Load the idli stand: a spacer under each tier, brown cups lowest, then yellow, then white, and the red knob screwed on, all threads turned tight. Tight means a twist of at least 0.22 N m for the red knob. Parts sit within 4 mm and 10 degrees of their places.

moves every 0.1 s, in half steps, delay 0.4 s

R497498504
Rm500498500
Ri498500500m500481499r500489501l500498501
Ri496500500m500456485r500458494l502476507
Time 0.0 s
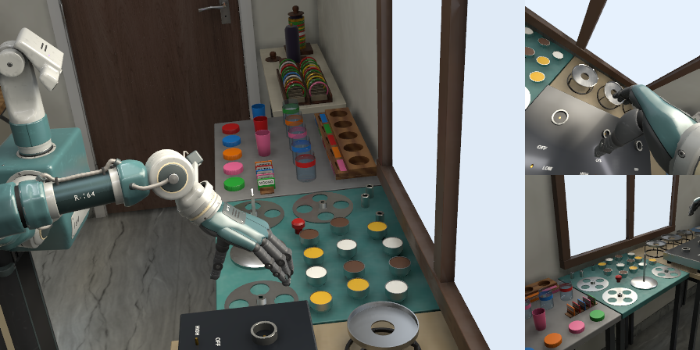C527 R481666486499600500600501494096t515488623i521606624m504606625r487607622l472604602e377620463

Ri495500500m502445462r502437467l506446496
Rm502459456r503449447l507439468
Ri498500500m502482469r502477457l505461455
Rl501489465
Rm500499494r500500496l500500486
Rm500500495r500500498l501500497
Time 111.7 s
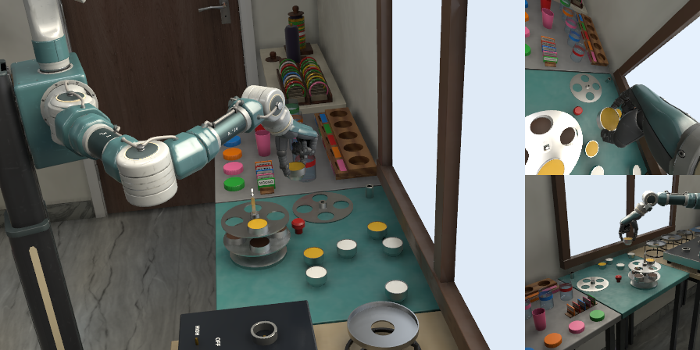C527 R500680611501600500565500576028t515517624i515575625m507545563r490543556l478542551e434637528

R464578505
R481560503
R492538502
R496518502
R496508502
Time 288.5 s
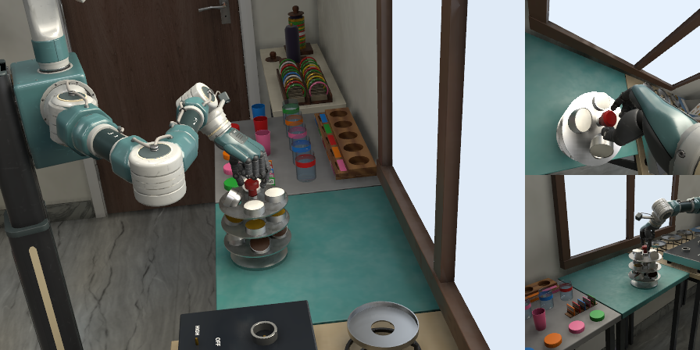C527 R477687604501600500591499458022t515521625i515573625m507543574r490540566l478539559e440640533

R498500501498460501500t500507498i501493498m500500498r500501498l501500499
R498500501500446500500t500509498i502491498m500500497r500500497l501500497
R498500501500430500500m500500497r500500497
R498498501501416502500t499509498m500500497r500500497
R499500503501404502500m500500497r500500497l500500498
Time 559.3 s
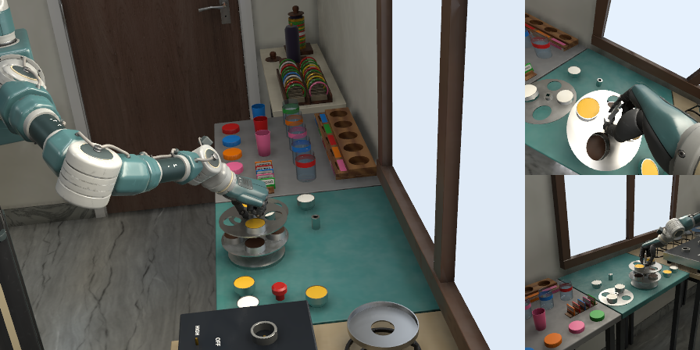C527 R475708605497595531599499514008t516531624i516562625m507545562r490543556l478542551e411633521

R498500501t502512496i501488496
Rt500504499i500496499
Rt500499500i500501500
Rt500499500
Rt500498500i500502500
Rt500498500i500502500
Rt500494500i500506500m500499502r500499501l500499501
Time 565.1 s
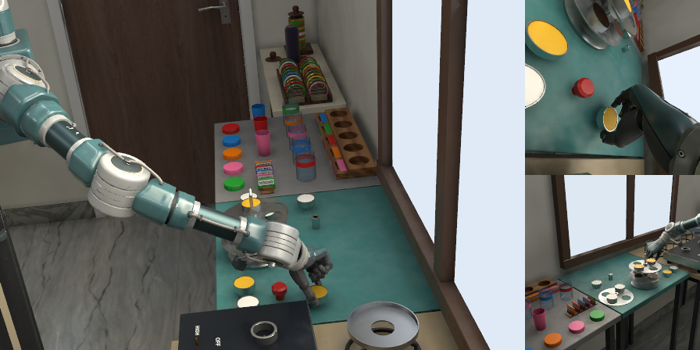C527 R508730553534594494517500598032t515515624i515579626m506544574r490541566l479539560e419645534

Rt501509499i501490499m500500497r500500497l501500497
Rt500512498i501489498
R496498502m500500497r500500497l501501497
R496488502t500513498i501488498m500500497r500500497l501500497
R495472503497500499500m500500497l500500498
R487448505m500500497r499500497l500500498
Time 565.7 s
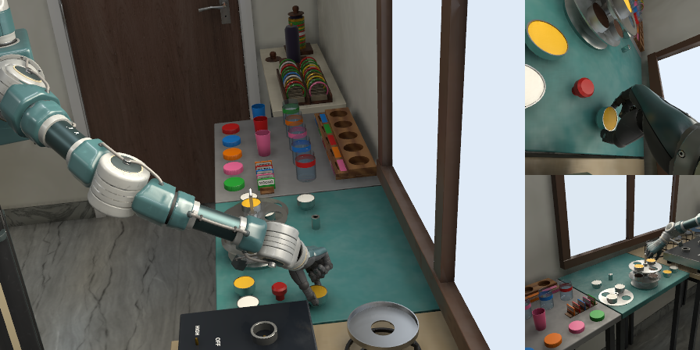C527 R508730553534594494517500598028t515516624i516576625m506544573r490541565l479539559e419645534

R475426509
R458410515m500500497r500501497l500501498
R438406528
R419412543m500500497r500501498l500501498
R408424557501500502500
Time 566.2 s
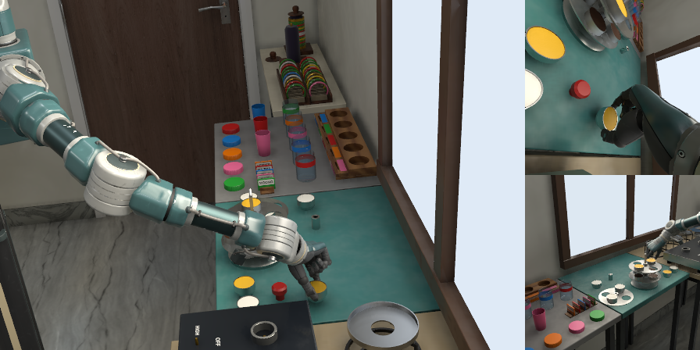C527 R508725554534594493517501598027t515517624i515575625m506544568r490540560l479539555e418642530

R404438571m500501498r499501498l500501499
R405450581
R409460589503500501500
R413470597
R420482605
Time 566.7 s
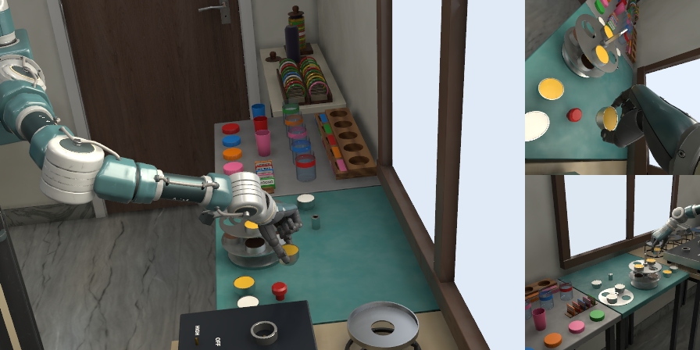C527 R492704561534594493518501598027t515517624i515575625m506544564r490541557l478541552e404626515

R428492612
R441504608
R455516596
R470524572e538524525
R482530543
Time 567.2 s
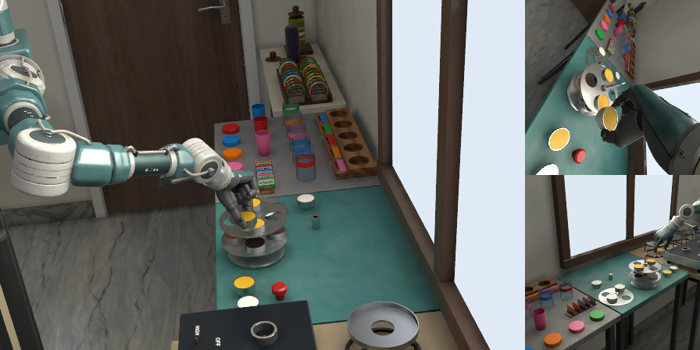C527 R471695583534594493518501598028t515517624i515575625m506545563r490542556l478541551e397620511

R492524520
R495516507
hold
R496500502
hold
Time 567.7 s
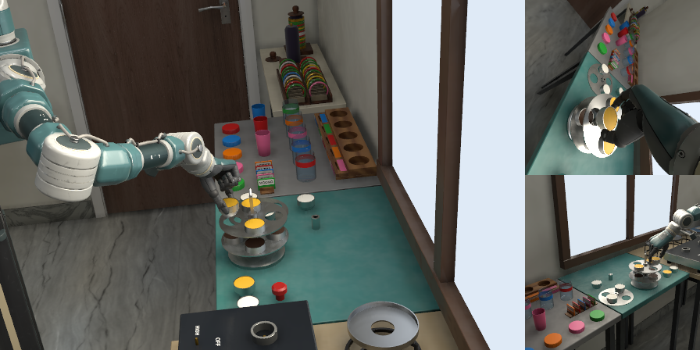C527 R461699604534594494518500598028t515517624i515575625m506545563r490542556l478541551e405626516

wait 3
R498502501
R501504502497500499500
R503508501
R504510503
R501512502
R498510501
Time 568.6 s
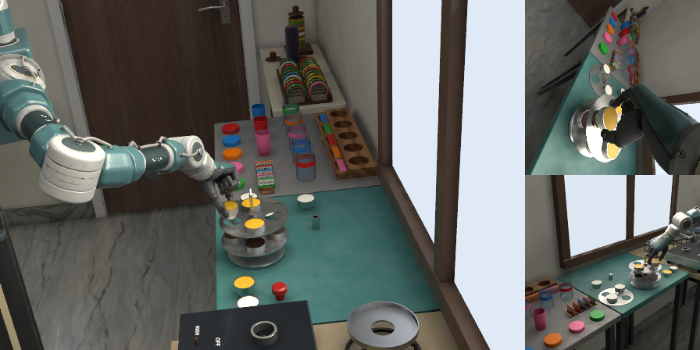C527 R461701604534594494518500598028t515517624i515575625m506545563r490542556l478541551e406627517

R498510501
R496510502
R496512502
R496512502
R496510502t501506499i501494499
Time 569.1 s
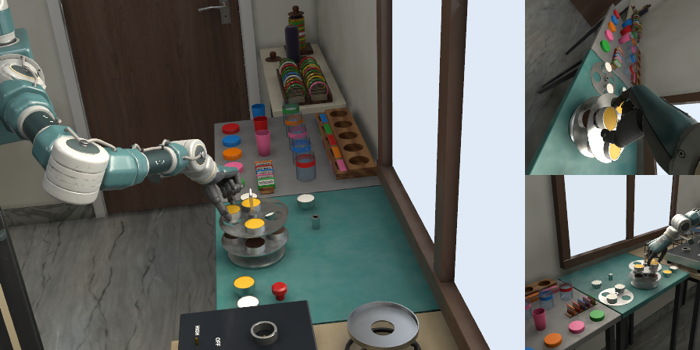C527 R462704604534594493518501598028t515517624i515575625m506545563r490542556l478541551e407629518

Rt500501500i500499500
Rt500499500i500501500
Rt500498500i500502500
Rt500498500i500502500
R498498501t500497500i500503500
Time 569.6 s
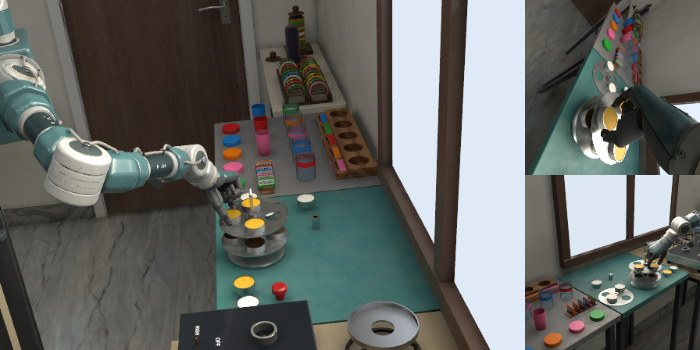C527 R462707604534594493518501598028t515517624i515575625m506545563r490542556l478541551e407630518

R498498501t500495500i500506500m500499504r500500503l500499502
Rm500499507r500499504l501498505
Rm500498507r500498507l500499504
Rm500500506
Rm500500504r500500503l500500502
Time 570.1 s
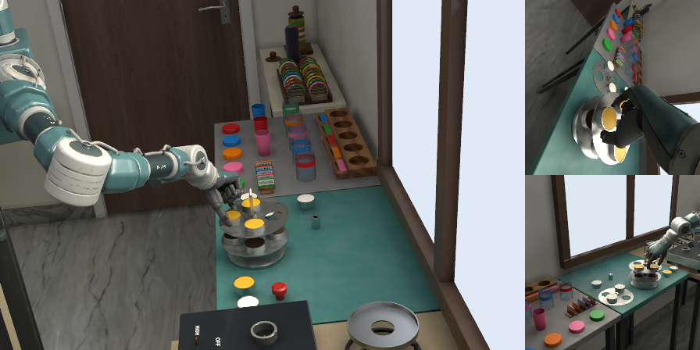C527 R462707604534594493518501598033t515514624i515579625m506545563r490542556l478541551e407630518

Rr500500502
Rm500500502r500500502l501500502
Rr500500502
Rl501500502
hold
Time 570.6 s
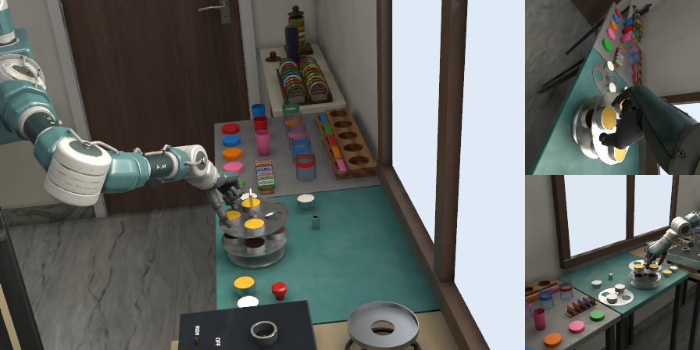C527 R462707604534594493518501598039t515510624i515584625m506543572r490540563l478540556e407630518

hold
R497480499l500499501
R498458496503500501500t500499500i500501500
R502434483505500504500
R505428466503502510500
R510438443502500512500
R514462423502500517500
R519498402504500520500
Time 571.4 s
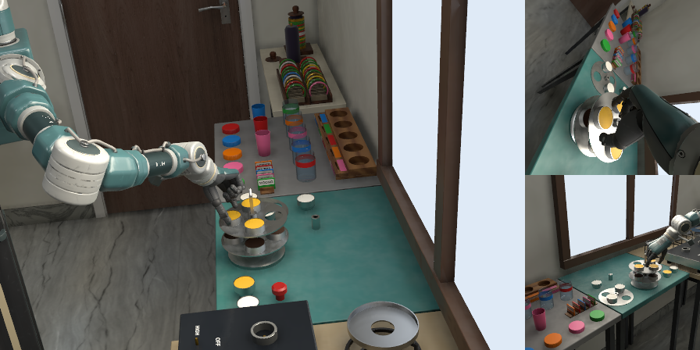C527 R462704604534594493518501598039t515509624i515584625m506543574r490540566l478539560e406628517

R521530394505500522500
R520562397504500525500
R519582411504500525500
R513592434505500522500
R506592456502500517500
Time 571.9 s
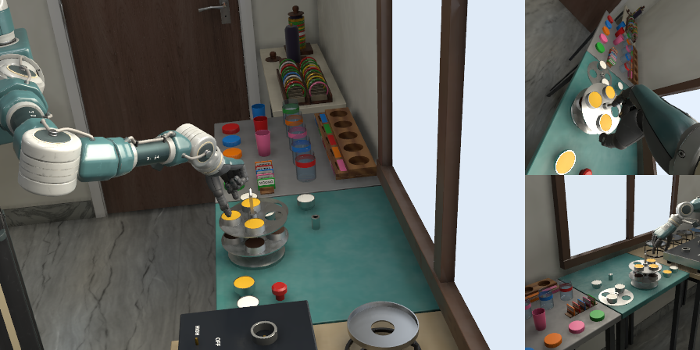C527 R465692588522597496518500598040t515509624i515585625m506543574r490540566l478539560e398620512

R501572477501500511500
R498548492
R497524499499500503500
R498512501
hold
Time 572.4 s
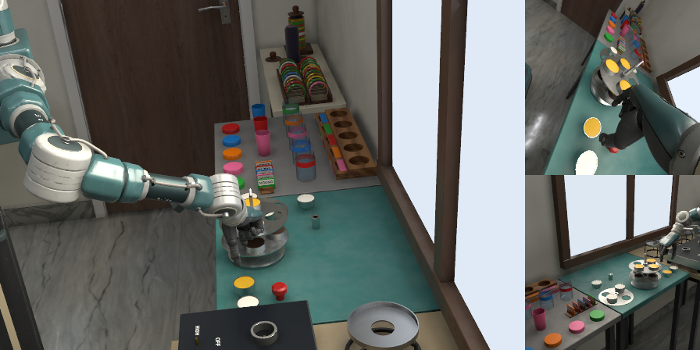C527 R469712568503600500518500598040t515509624i515585625m506543574r490540566l478539560e401625514

hold
hold
hold
hold
R496514502e507502505
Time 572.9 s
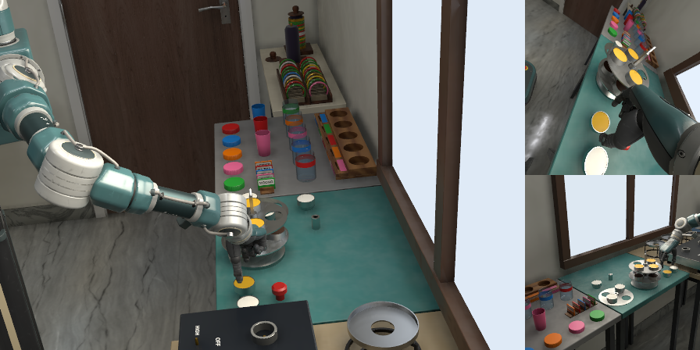C527 R469720566500600500518500598040t515509624i515585625m506543574r490540566l478539560e404629516

R496528502
R496538502
R496538502t500503500i500497500
R496532502t500505500i500495500
R498522501
Rt500504500i500495500
Rt500504500i500495500
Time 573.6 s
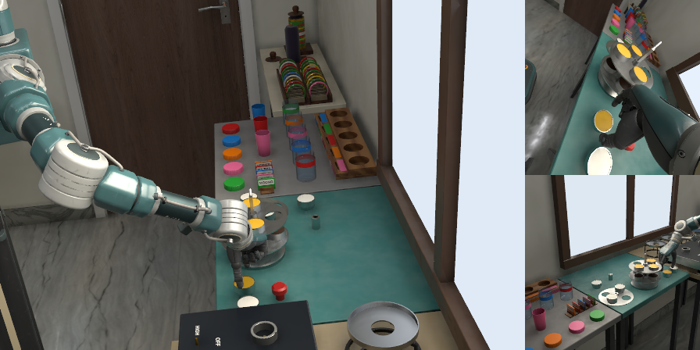C527 R469724567500600500518500598040t515509624i515585625m506543574r490540566l478539560e406631517

Ri500495500
Rt500504500i499495500
Rt500502500i500497500
Rt501506500i501493499m500500498r500500498l501501498
Rt501511499i501489498m500500497r500500497
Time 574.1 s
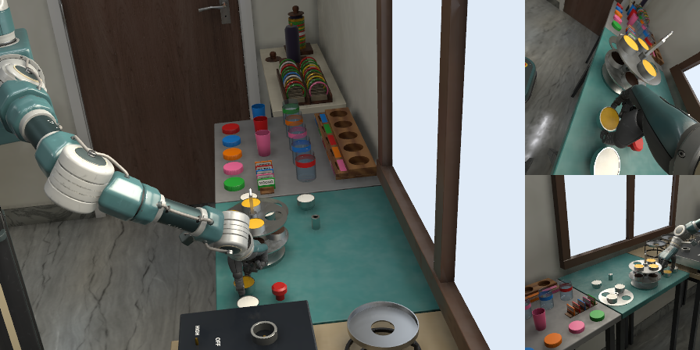C527 R469729566500600500518500598031t515515624i515578625m506543574r490540566l478539560e407633519

Rm500500497l501500497
Rt501513498i501488498m500500497r500500497l501500497
R499490503m500500497r500500497
R504474503502500499500t500513498m500500497l500500498
R517454502m500500497r500500497l500500498
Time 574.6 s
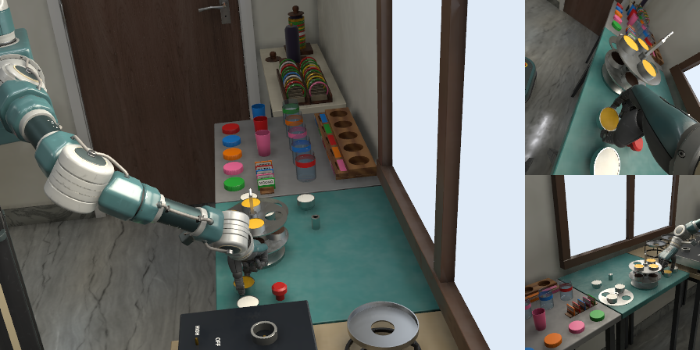C527 R469729566500600500518500598028t515516624i515575625m506543573r490540564l479540558e407633519

R535438506
R557426513t500512498m500500497r500501497l500501498
R577420525
R584422539m500500497r500501498l500501498e553500540
R581426555e559498548
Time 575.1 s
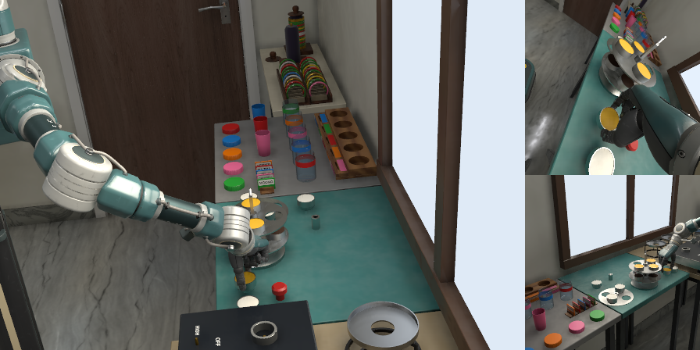C527 R471725567500600501518499598028t515517624i515575625m506543568r490540560l479539555e406632518

R566430569499498498500
R545438585m500501499r500501499l500501499
R520448598
R494462609
R475480603
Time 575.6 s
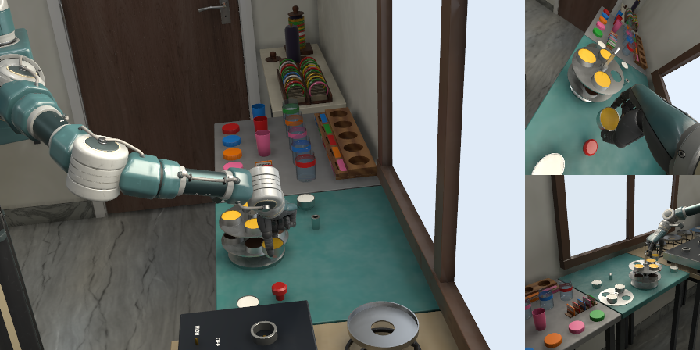C527 R489707574500600501518499598028t515517624i515575625m506543564r490541557l478541552e416631525

R463500589e516500517
R466514565e511498512
R476522540e507504510
R487520518e504512507
R492512506e503512505
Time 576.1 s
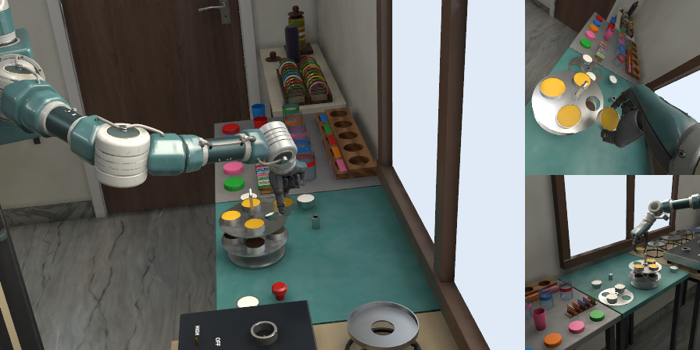C527 R494696597500600501518499598028t515517624i515575625m506544563r490542556l478542551e424630533

R495504503e501504502
hold
hold
hold
hold
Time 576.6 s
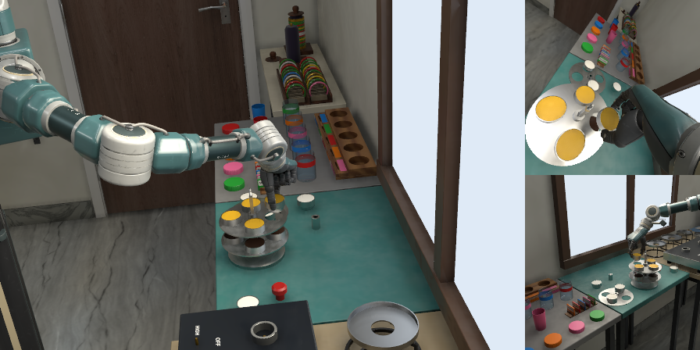C527 R489701607500600501518499598028t515517624i515575625m506544563r490542556l478542551e425631535

hold
R496500502
R495504503497500499500
R492508502496500502500
R492508502
R494508501
R494510501
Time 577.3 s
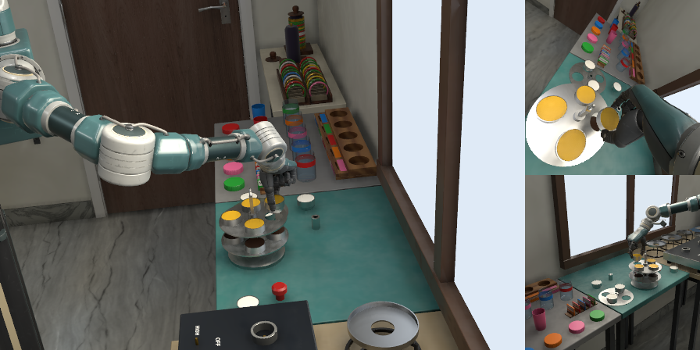C527 R489701607500600501518499598028t515517624i515575625m506544563r490542556l478542551e425630535

R496510500
R496510502
R496508502
R496510502
R498510501
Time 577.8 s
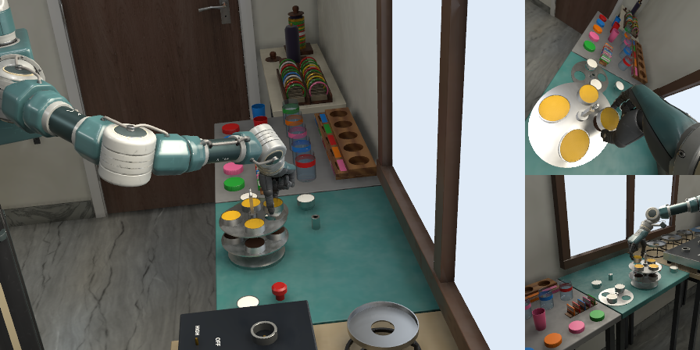C527 R488703607499600499518501598028t515517624i515575625m506544563r490542556l478542551e425631535

R498510501
R498506501t500506499i500494499
Rt500499500i500499500
Ri500501500
Rt500499500i500502500
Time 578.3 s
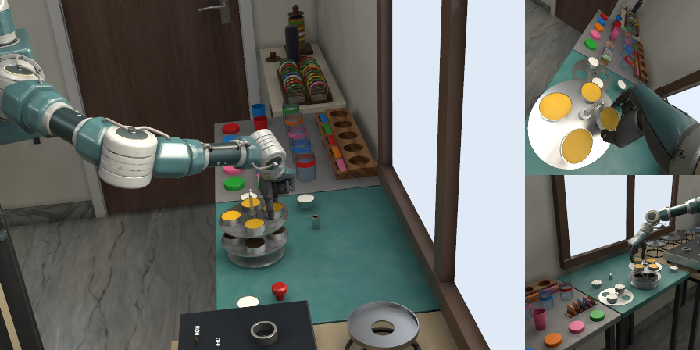C527 R487706607499600499517501598028t515517624i515575625m506544563r490542556l478542551e425632536

Rt500499500i500502500
Rt500497500i500503500
Rt500495500i500506500m500499504r500499504l500499503
Rm500500506
Rm500500507r500499507l501498506
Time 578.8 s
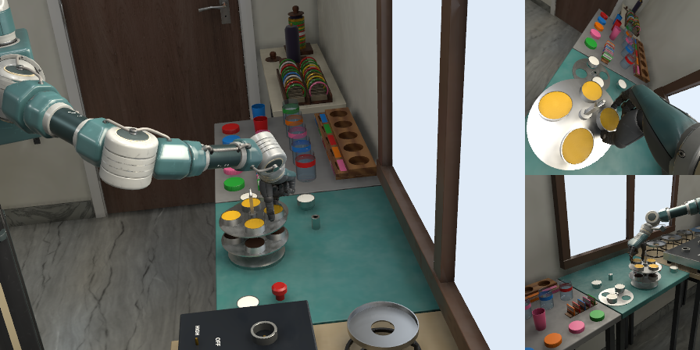C527 R488707607499600499518501598031t514515624i515577625m506544563r490542556l478542551e426633536

Rm500500506l500499503
Rm500500505r500499504l500500503
Rr500500502l500500502
Rm500500502r500500502
Rl501499502
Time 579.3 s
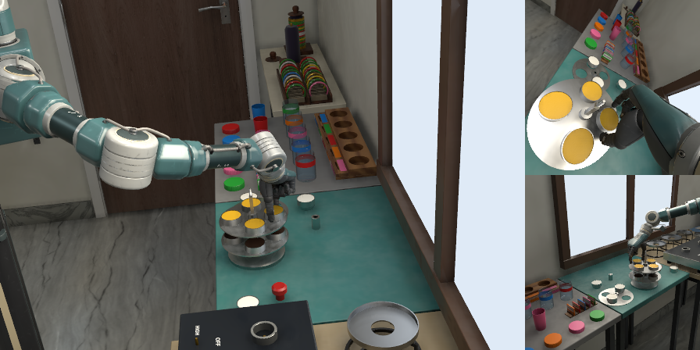C527 R488707607499600499518501598039t514510624i515583625m506544569r490541561l478540554e426633536

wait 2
R500480504
R509464509502502499500t500503500i500497500
R529458521503514505500t500508500i500492500
R547470534504528512500t500512500i500488500
R566494549505544518500t500501500i500498500
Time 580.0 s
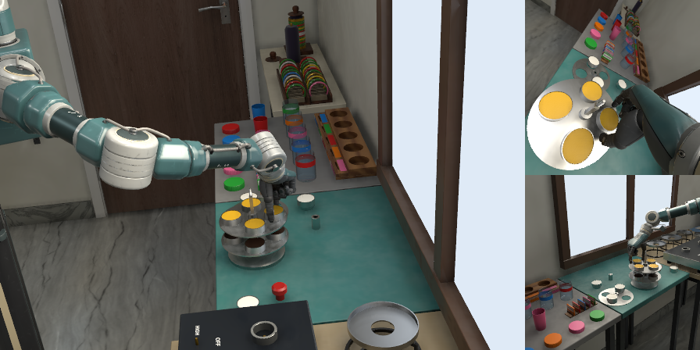C527 R488707607499600499518501598039t514509624i515583625m506544574r490540566l479539559e426633536

R575516553508554520500t501505499i501495499m500500499r500500499l500500499e544514574
R573536552512560523500t500501500i500497500m500500501r500500501l500500501
R566546549516562521500t500504500l500500501
R555558544516558518500t500503500m500500501r500500501l500500501
R545564538515552515500t500504500i500497500m500500499r500500499
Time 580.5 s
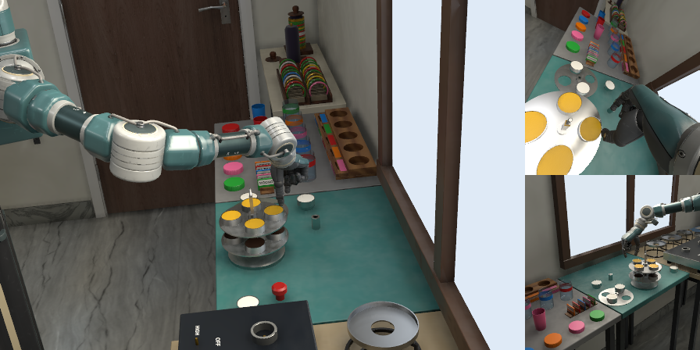C527 R497701613493600503534500594026t515518624i515574625m506544574r490540566l479539559e430632542

R528558528512540510500t500501500i500499500m500500499r500500499
R512546519507526505500t500501500i500497499
R500528509503514501500i500501500m500500501
R497512504502506499500
hold
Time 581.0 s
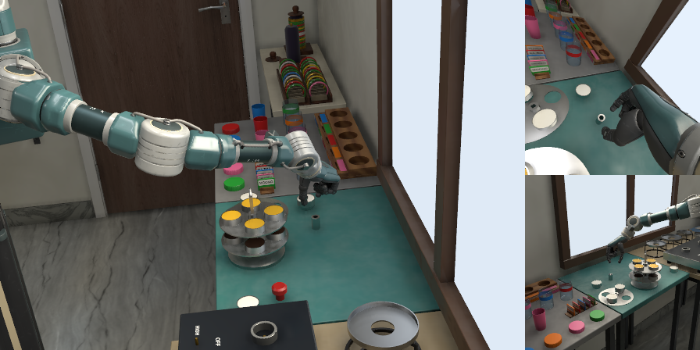C527 R512713625480595522574500567021t515521624i515571625m506543574r490540566l479539560e437640560

hold
R496498502
hold
hold
R494514505
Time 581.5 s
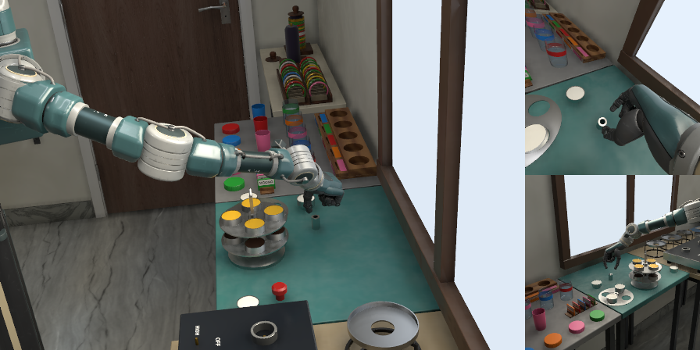C527 R515720628481594528582500557020t515522624i515571625m506543574r490540566l479539560e437645564

R492530506
R489542510
R491540509t500502500i500497500
R491532509t500504500i500495500
R494522505i500495500
R495510503t500503501i500495500
Rt500503501i500495500
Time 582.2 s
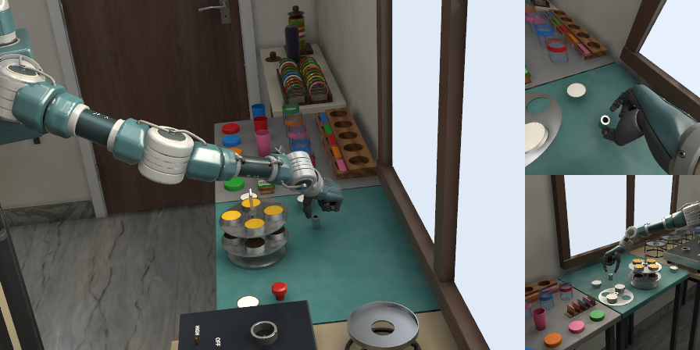C527 R514725629481594528582500557020t515522624i515571625m506543575r490540566l479539560e436648567

Rt500504500i500495500
Rt500506500i500494500
Rt500506500i501494500
Rt500503499i500496499m500500499
Rt500508497i501492497m500500498r500500498l500500498
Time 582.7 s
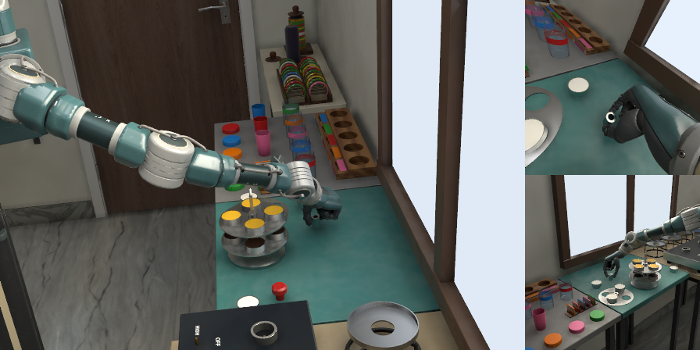C527 R513731630481594528582500557012t515527625i515565626m506543575r490540566l479539560e436652570

Rt501513496i502487495m500500497r500500497l501500497
Rt501514496m500500497
R496488500t502514496i502487496m500500497r500500497l501501497e507488501
R495472498m500500497r500500497e507478487
R489446492m500500497l500500498
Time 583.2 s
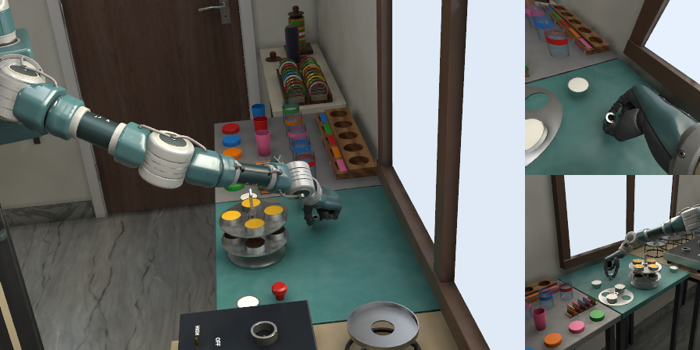C527 R513731630481594528582500557008t515529625i515561626m506544574r490540565l478539559e436651570

R475428486m500500497r500500497l500500498
R461410473
R445402464499500503500m500500497r499501497l500501498
R436398455
R429398451e461428405
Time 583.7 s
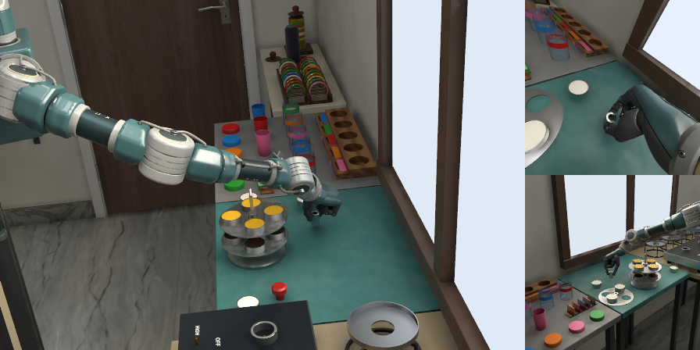C527 R512726629481594528582500557007t515530624i515561626m506544569r491540561l479540555e436647566

R426402449m500500497r500501499l500501498e449436407
R423406448501500502500e440446412
R426416449
R432430452m500501499r500501499
R444448462
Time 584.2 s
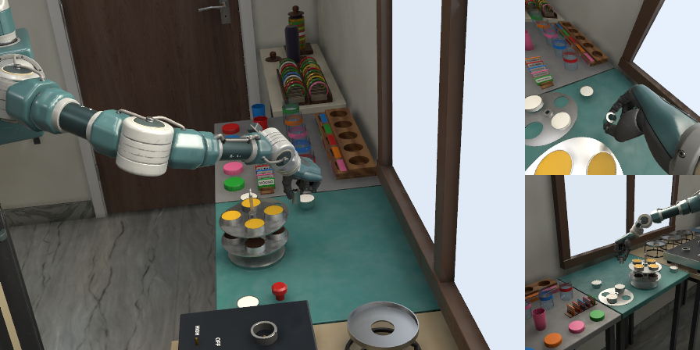C527 R500703620481594528582500557007t515530624i515561626m507544566r490541557l478541553e431630542

R459468474
R474484484
R486492494
hold
R496496500
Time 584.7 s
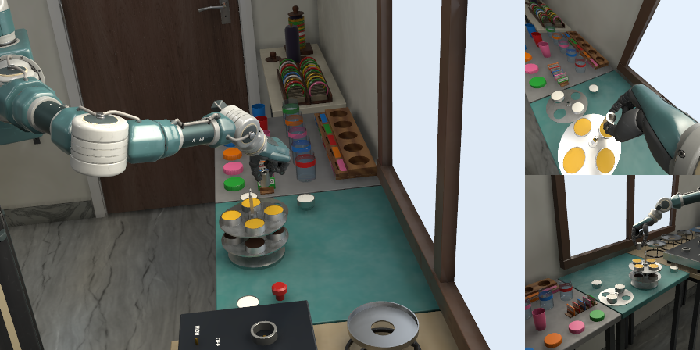C527 R483684607481594528583500556007t515530624i515561626m507545563r490542556l478541551e416620524

hold
hold
hold
hold
R484504504501500497500
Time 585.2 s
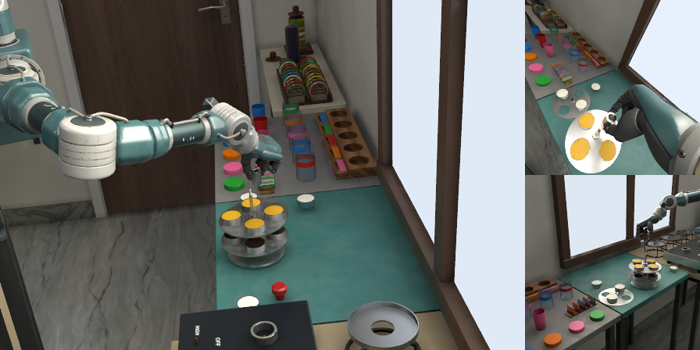C527 R480682605480594528582501557007t515530624i515561626m507545563r490542556l478541551e413619521

R471510504
R470516502501500497500
R480518501
R489520501
R494522501
R496522502
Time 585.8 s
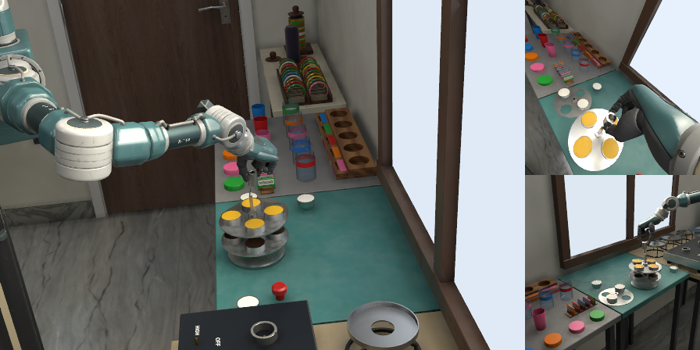C527 R477683605481594528582499557007t515530624i515561626m507545563r490542556l478541551e411620520

R496522502
R498522501t503513496r500501500
R498526501
R496538502
R496548502
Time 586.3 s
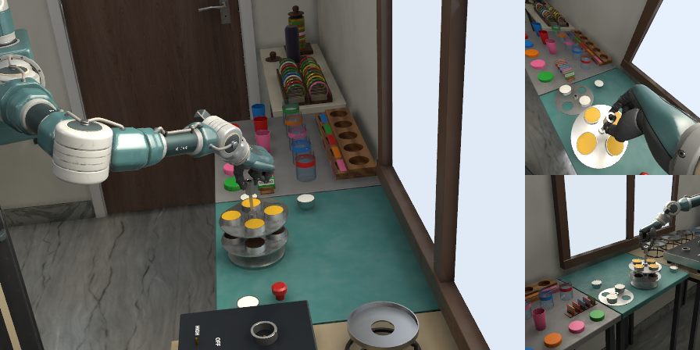C527 R475688605481594529582499557007t515530624i515561626m507545563r490542556l478541551e411621519

R496546502e512506510
R496534502t501510498i502490497
R498516501t500503499i500496499
Rt500499500i500501500
Rt500499500
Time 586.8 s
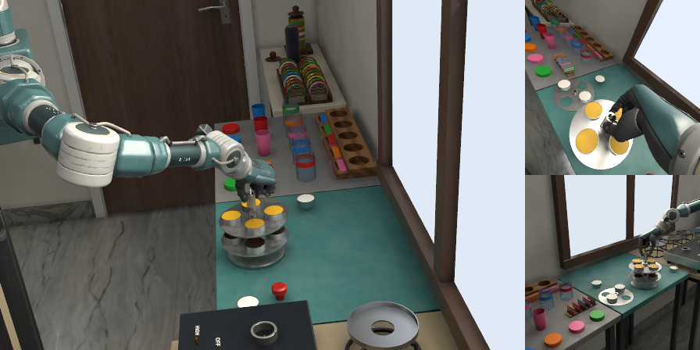C527 R475698605481594529582499557007t516530624i515561626m507545563r490543556l478541551e412623521

Rt500499500i500502500
R497498504t500498500i499502500
Rt500494500i499507500m500500502r500499501l500499501
Rt500493500i500508500r500500503l501497503
Rt500495500m500499507r500499504l500499504
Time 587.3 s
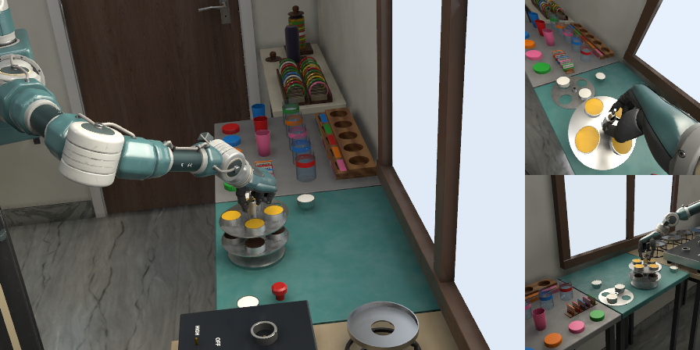C527 R475701605481594529582499557010t516528624i515562626m507545563r490543556l478541551e414623522

Rt499499500m500500506r500497505l500499503
Rt500501500m500500506r500497504l500501504
Rm499499505r500498504
Rm499500502r500500502l500500503
Rm500500502r500500502
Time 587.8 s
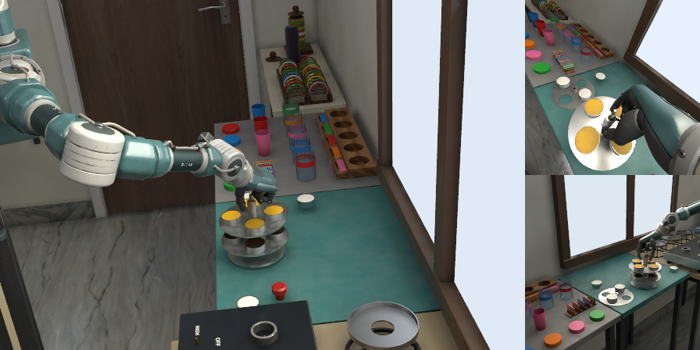C527 R476701605481594529582499557021t515522624i515571626m507544567r490542560l478539554e414623522

Rm500500502
Rm500500502r500500502l501500501
Rm500500501r500501501
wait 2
R499486498
R502472495498500501500
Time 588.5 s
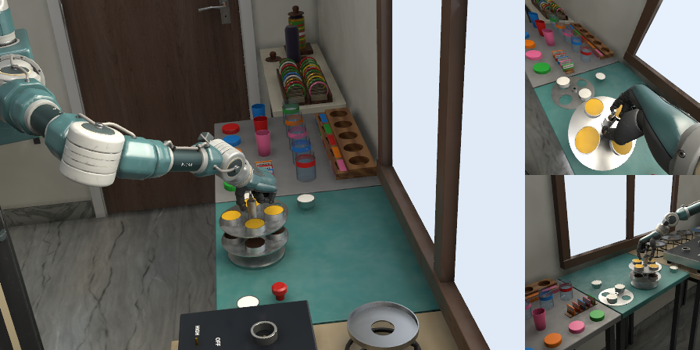C527 R476701605481594529582499557020t515523624i515572626m506544574r490540566l479539559e414623522

R504454491
R506444490497500499500
R504442500497502499500
R503450519496502497500
R496470552496502497500
R490490580495502496500
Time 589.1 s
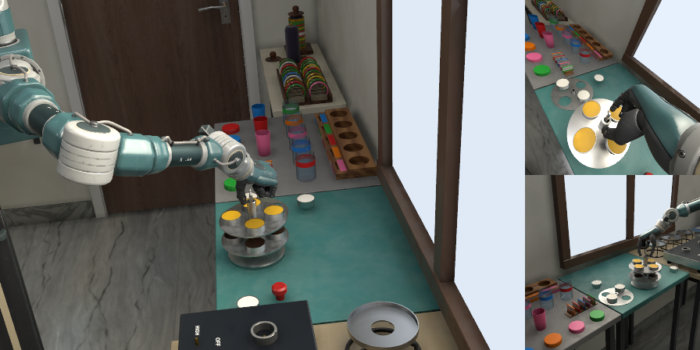C527 R477695604481594528582500557020t515523624i515572626m506544574r490540566l479540559e413622521

R485504605494504497500
R483510615493504495500e566502565
R484518619493504495500e567510576
R486526616492506493500e564520584
R490544607493506495500e558528585
